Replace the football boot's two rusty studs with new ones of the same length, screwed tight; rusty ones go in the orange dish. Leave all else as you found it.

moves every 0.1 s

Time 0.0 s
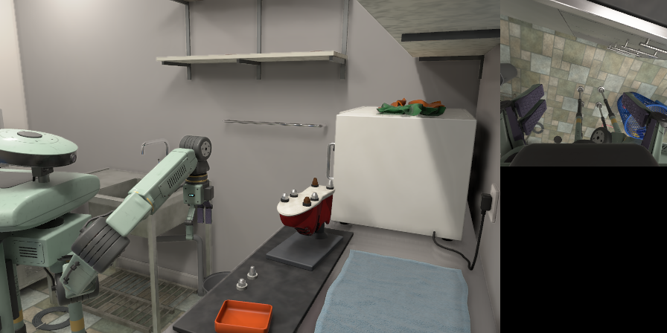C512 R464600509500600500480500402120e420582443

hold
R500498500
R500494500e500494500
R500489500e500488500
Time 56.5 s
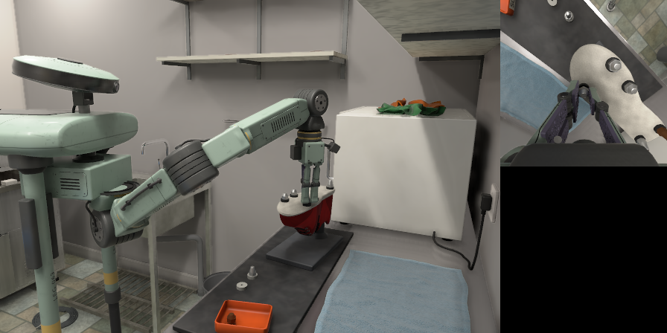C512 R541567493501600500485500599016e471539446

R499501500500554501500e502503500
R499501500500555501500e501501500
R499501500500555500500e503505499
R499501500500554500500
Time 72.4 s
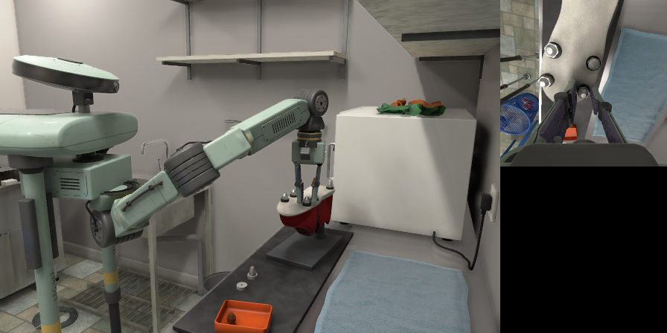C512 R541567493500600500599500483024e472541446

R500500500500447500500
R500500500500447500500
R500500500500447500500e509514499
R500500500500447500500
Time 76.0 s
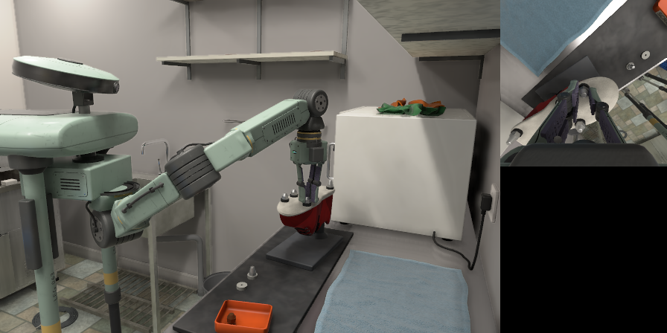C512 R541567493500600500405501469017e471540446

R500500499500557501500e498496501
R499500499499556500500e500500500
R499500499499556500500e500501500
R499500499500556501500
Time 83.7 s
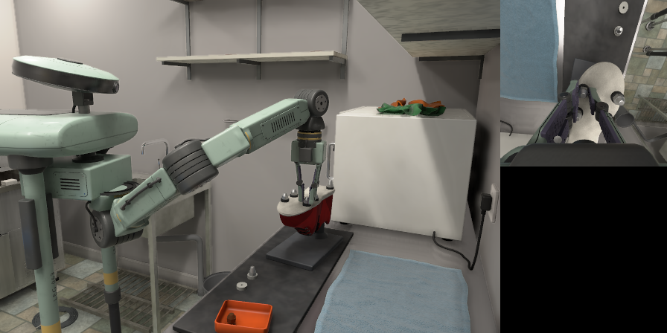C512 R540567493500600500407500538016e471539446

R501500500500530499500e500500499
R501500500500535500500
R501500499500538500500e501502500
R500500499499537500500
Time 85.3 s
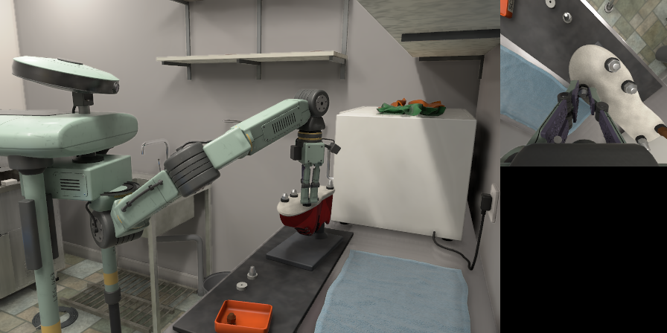C512 R541567493499600500481499598016e471540446

R501500500499513499500
R501500500500508499500
hold
R501500499500501500500
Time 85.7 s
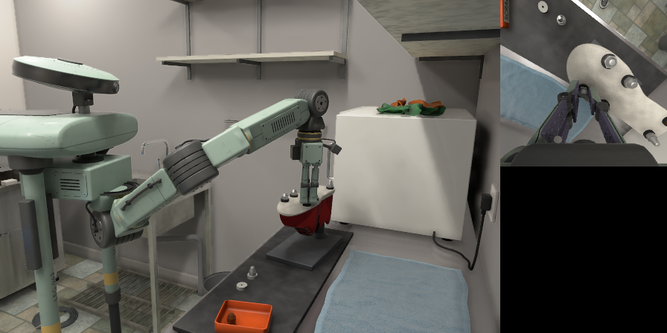C512 R541567493500600500489500599016e471539446

hold
hold
R501500500500504500500
R501500500500508500500
R501500500499509500500
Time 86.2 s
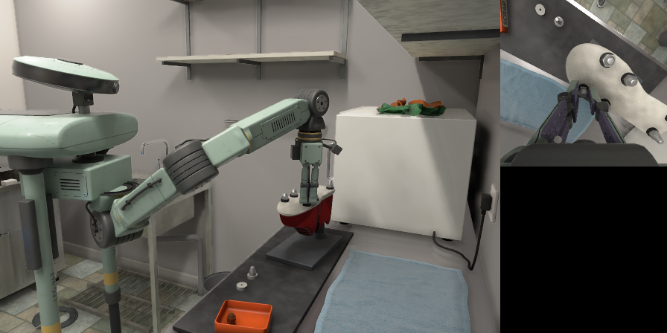C512 R541567493500600500496500600016e471539447

R501500499499508500500
R501500499500505500500
hold
hold
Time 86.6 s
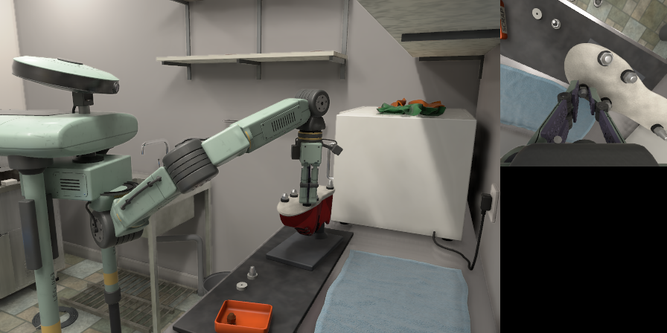C512 R541567493499600500501500600016e470538447

R500500500500501499511
hold
hold
hold
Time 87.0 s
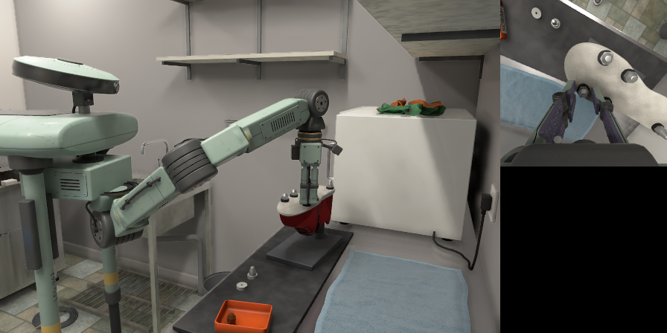C512 R541568493500600500502500600028e470538447

hold
hold
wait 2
R500491500
R500482501500501499500e502496506
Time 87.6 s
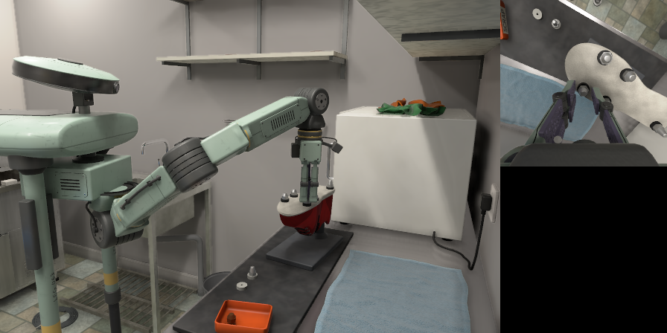C512 R541565493500600500502500600027e470538447

R502477507500507498500e507497512
R504479515500515499500e511499517
R508487527500525499500e515500524
R510496536500533499500e517500528
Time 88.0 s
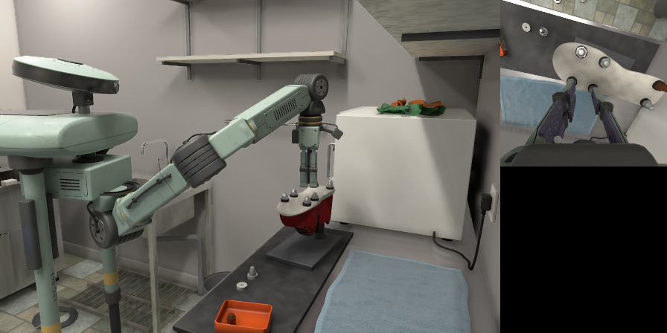C512 R543558501502600500529499596027e474537454

R511500540500538500500e518501532
R512501540501539500500e516501533
R512501540501539499500e514501533
R511501540501539499500e513502534
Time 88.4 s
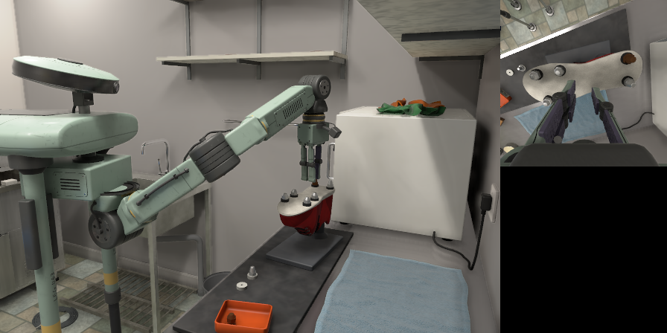C512 R548558518502600500576498565027e481537468

R510500539502538499500e512502535
R510501536502535499500
R510500531501531499500
R508500528501527500500
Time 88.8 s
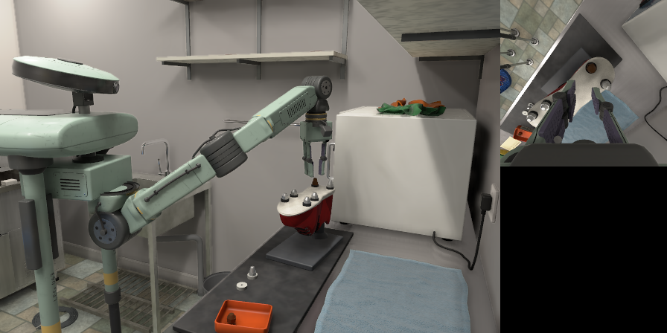C512 R553558533503600500598497521027e486538484

R506502522501521500500
R505504518501518500500
R504505512500513501500
R503505508500509501500
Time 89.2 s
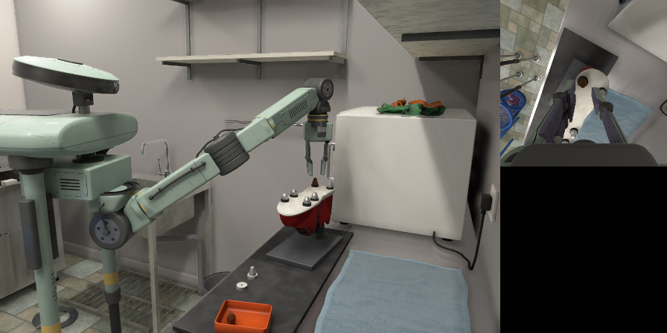C512 R554560540501600501600499497027e487539493

R501503504500505500500
hold
hold
hold
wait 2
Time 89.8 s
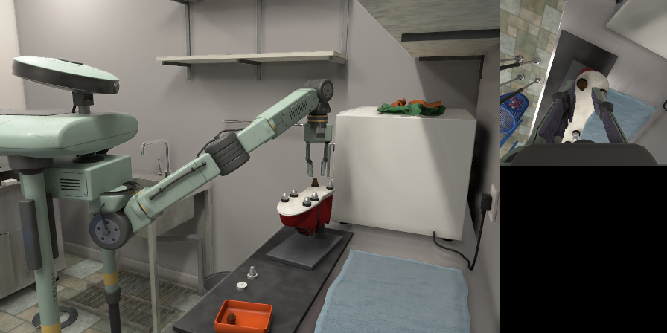C512 R555560540502600501600498494027e487539494

hold
R500506500
R500513501500499501500
R499515501
R499514501500500501500
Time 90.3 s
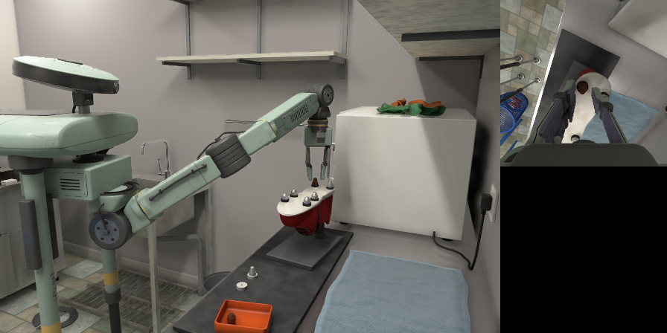C512 R554564541501600500600499496027e488541491

R499510501500500501500
R500507500
hold
R500501500
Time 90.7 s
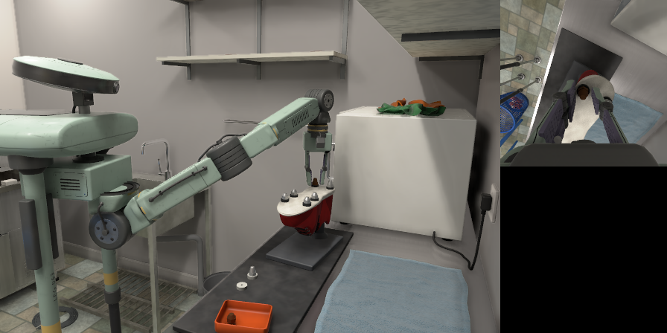C512 R554568541500600500600500496027e489542490

hold
R500500500499500500472
hold
R500500500500500500500
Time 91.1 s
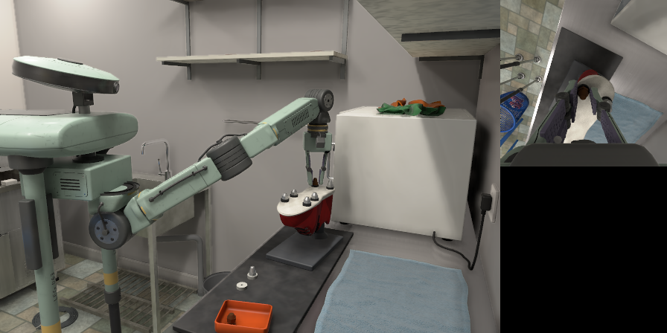C512 R554568541500600500600500496018e489542490

hold
hold
hold
hold
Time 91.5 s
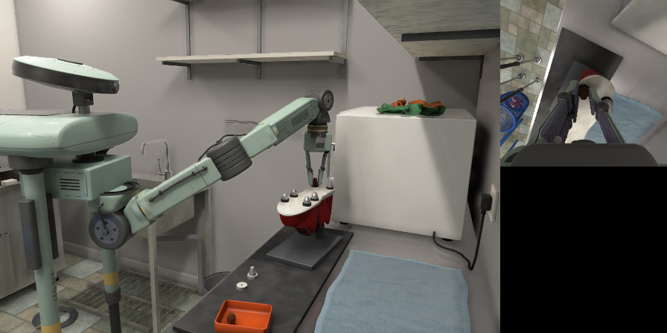C512 R554568541500600500600500496017e489542490

hold
hold
hold
R501500500500497500500
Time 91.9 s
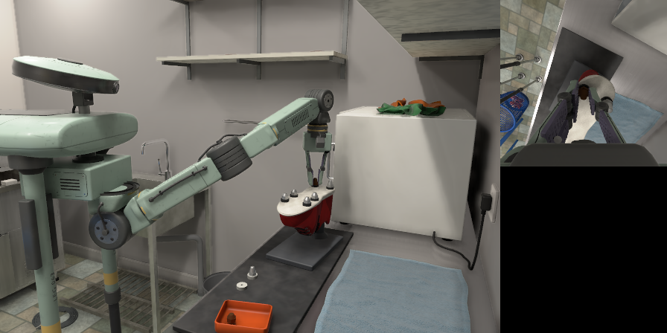C512 R554568541500600500600500496016e489542490

R501500500500492500500
R501500500500485500500
R501500500500478500500
R501500500500470500500
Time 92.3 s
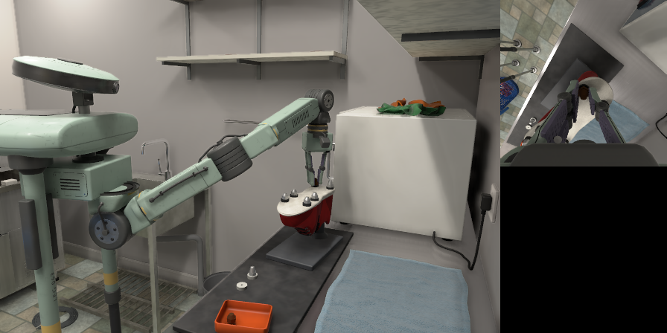C512 R554568541499600500599501515016e489542490

R500500500501462500500
R500500500501454500500
R500500500500447500500
R500500500500445500500
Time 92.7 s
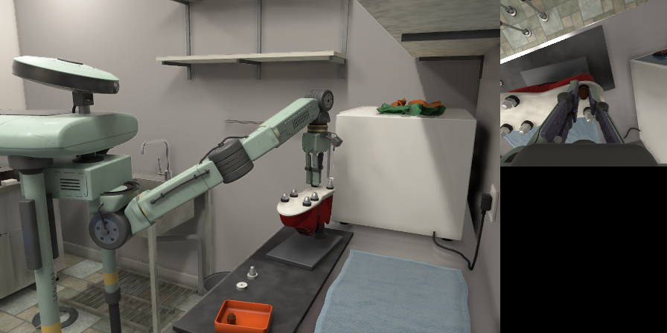C512 R554568541500600499563501578016e490544490

R500499500500444500500
R500500500500445500500
R500500500500446500500
R500500500500445500500
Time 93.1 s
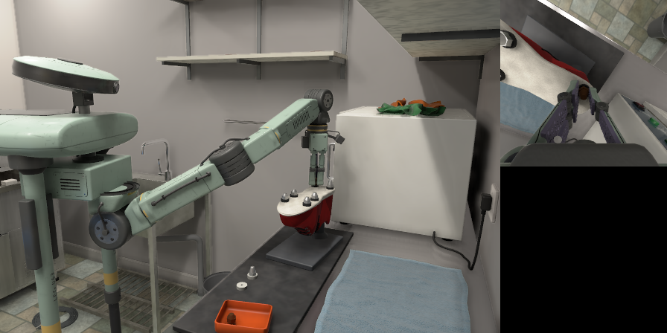C512 R554568541500600499488501599016e491545490

R500499500500445500500
R500500500500445500500
R500500500500446500500
R500500499500446500500
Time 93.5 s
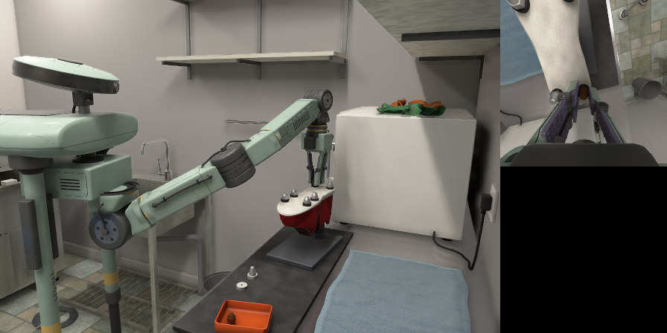C512 R554568541501600500421501561016e491546489

R500499499500445500500
R500500499500445500500
R501500500500444500500e500499502
R501500500499444500500
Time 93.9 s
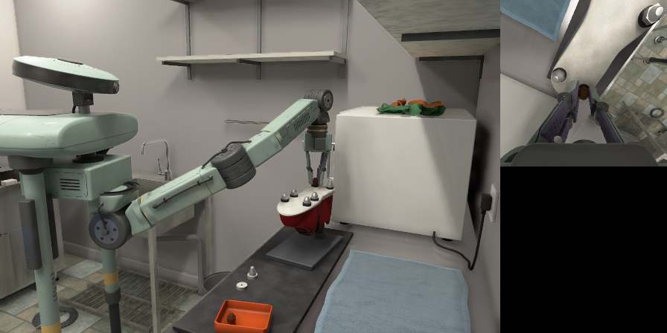C512 R554568541500600500401500485016e492547489

R501500500500446500500
R501500499500446500500
R501500499500446500500e499498500
R501500499500444500500
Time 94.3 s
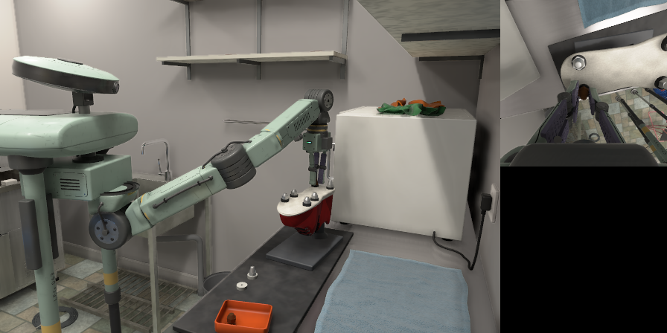C512 R554568541500600501442500418016e492547490

R501500500500445500500
R501499500500446500500e499499502
R501499500500447499500
R501499500500451499500
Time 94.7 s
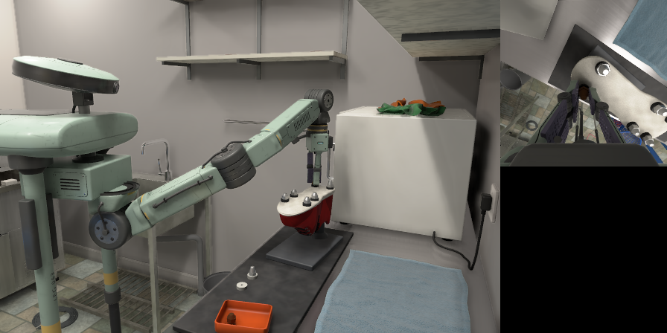C512 R554568541500600500508500400016e492547490

R501500500500458500500e499498501
R501500500500468500500
R501500500500478500510
R501500500500488500507
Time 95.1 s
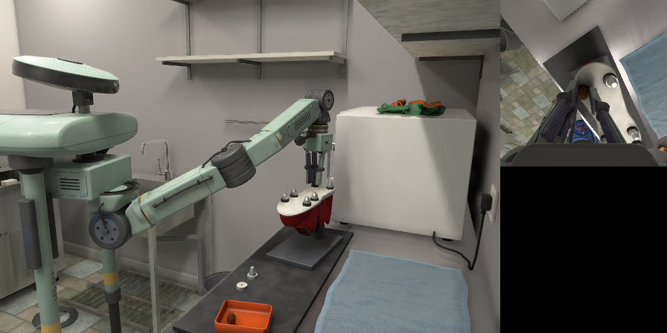C512 R554568541499600500556501417021e491547490

hold
hold
hold
hold
R500500500500515500500
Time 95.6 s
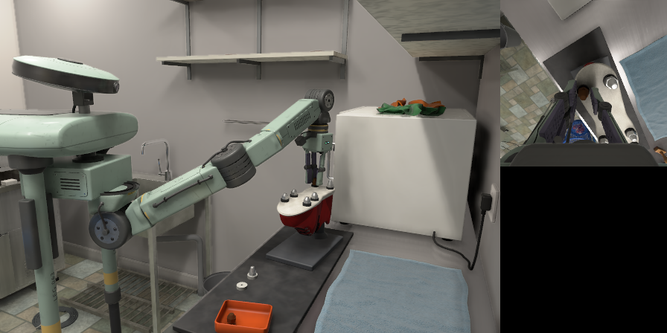C512 R554568541499600500557500418023e491547490

R500499500500530500500
R500500500500543500500
R500500500500549500500
R500500500500553500500
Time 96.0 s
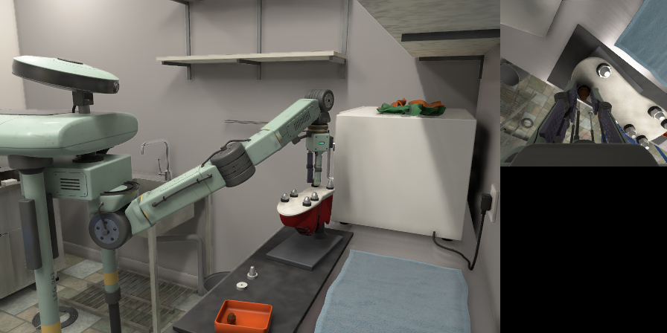C512 R554568541500600500504500400023e491546490

R500500500500553500500
R500500500500554500500
R500500499500554500500
R500500500500554500500
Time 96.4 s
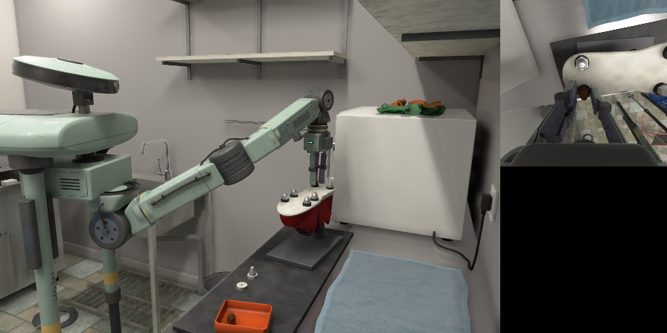C512 R554567541500600500440500420023e490544489

R500500500500554500500
R500500500500553500500
R500500500500553500500
R500500500500554500500
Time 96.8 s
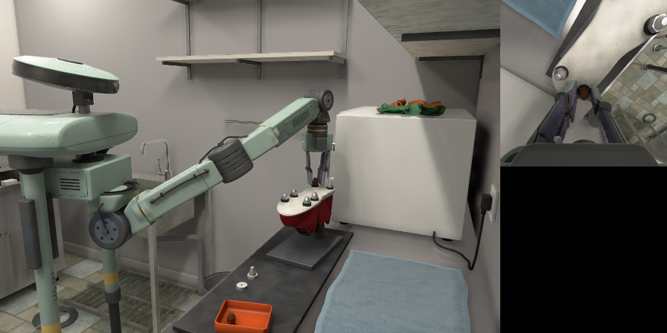C512 R554568541500600500400500495023e489543489

R500500500500553500500
R500500500500552500500e495493501
R500500500500553500500
R500499500500554500500
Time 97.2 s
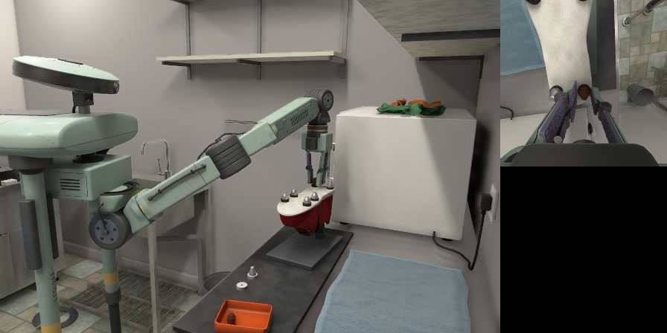C512 R554568541500600500425500566023e488541490

R500500500500553500500
R500500500500554500500
R500500500500553500500
R500500500500553500500e500500500
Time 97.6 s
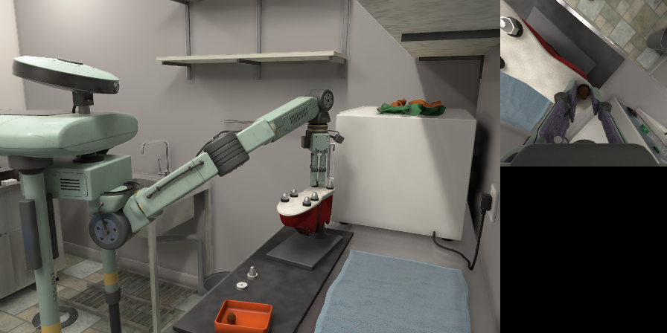C512 R554567541500600500493500600023e487539490

R500500500500553500500
R500500500500554500500e501501500
R500500500500554500500
R500500500500553500500e501501500
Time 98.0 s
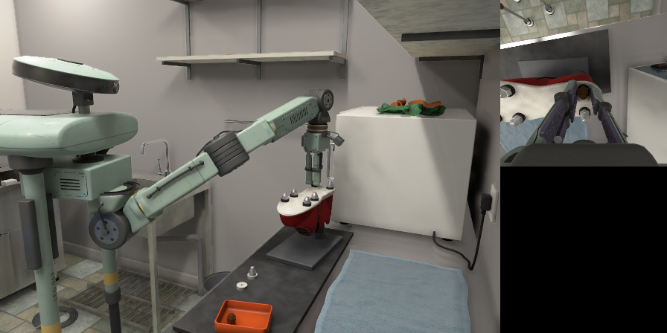C512 R554568541500600500566500575023e487539490

R500500500500552500500
R500500500500548500500
R500500500500540500500e500501500
R500500500500529500500
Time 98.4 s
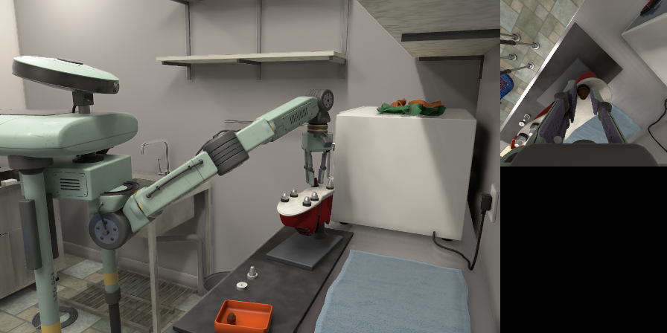C512 R554567541500600500598500518023e487539490

R500501500500518500488
R500500500
R500500500500500500500
R500500500500493500500
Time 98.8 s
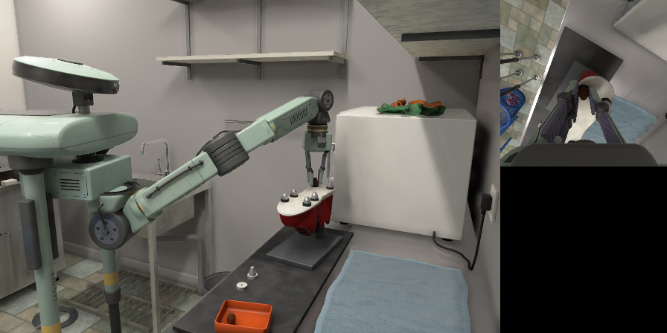C512 R554568541500600500600500502017e487539490

R500500500500487500500
R500500500500477500500
R501500500500467500494
R501500500500456500500
